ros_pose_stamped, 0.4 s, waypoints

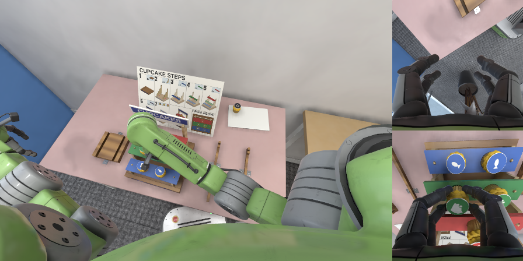R 362 84 171, 7 -4 -100, 44 90 -1, 16, tips 18 -16 146, 18 16 146, -18 16 146, -18 -17 147. L 434 556 265, 0 0 -100, -85 -53 0, 71, tips 18 44 146, 18 -43 146, -18 -44 147, -18 44 146. Base. Camera 98 -8 829, 47 -9 -88, -17 -98 0
right_pose: {position: {x: 0.3621, y: 0.0839, z: 0.1708}, orientation: {x: 0.226, y: 0.973, z: -0.014, w: 0.038}}
right_gripper: {position: 0.0163}
right_thumb: {thumb_x: 0.0184, thumb_y: -0.0162, thumb_z: 0.1462}
right_index: {index_x: 0.0184, index_y: 0.0161, index_z: 0.1462}
right_middle: {middle_x: -0.0184, middle_y: 0.0160, middle_z: 0.1463}
right_ring: {ring_x: -0.0184, ring_y: -0.0171, ring_z: 0.1466}
left_pose: {position: {x: 0.4344, y: 0.5557, z: 0.2651}, orientation: {x: 0.875, y: -0.484, z: 0.002, w: 0.000}}
left_gripper: {position: 0.0714}
left_thumb: {thumb_x: 0.0182, thumb_y: 0.0440, thumb_z: 0.1462}
left_index: {index_x: 0.0184, index_y: -0.0434, index_z: 0.1465}
left_middle: {middle_x: -0.0184, middle_y: -0.0436, middle_z: 0.1467}
left_ring: {ring_x: -0.0184, ring_y: 0.0436, ring_z: 0.1462}
base: {forward: 0.0000, left: 0.0000, turn_left: 0.000}

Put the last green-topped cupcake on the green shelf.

right_pose: {position: {x: 0.3653, y: 0.0824, z: 0.1688}, orientation: {x: 0.226, y: 0.973, z: -0.011, w: 0.040}}
right_gripper: {position: 0.0149}
right_thumb: {thumb_x: 0.0184, thumb_y: -0.0156, thumb_z: 0.1459}
right_index: {index_x: 0.0184, index_y: 0.0150, index_z: 0.1459}
right_middle: {middle_x: -0.0184, middle_y: 0.0148, middle_z: 0.1458}
right_ring: {ring_x: -0.0184, ring_y: -0.0167, ring_z: 0.1461}
left_pose: {position: {x: 0.4340, y: 0.5552, z: 0.2654}, orientation: {x: 0.875, y: -0.484, z: 0.002, w: 0.001}}
left_gripper: {position: 0.0721}
left_thumb: {thumb_x: 0.0182, thumb_y: 0.0443, thumb_z: 0.1462}
left_index: {index_x: 0.0184, index_y: -0.0441, index_z: 0.1465}
left_middle: {middle_x: -0.0184, middle_y: -0.0439, middle_z: 0.1467}
left_ring: {ring_x: -0.0184, ring_y: 0.0439, ring_z: 0.1462}
base: {forward: 0.0001, left: 0.0001, turn_left: 0.000}
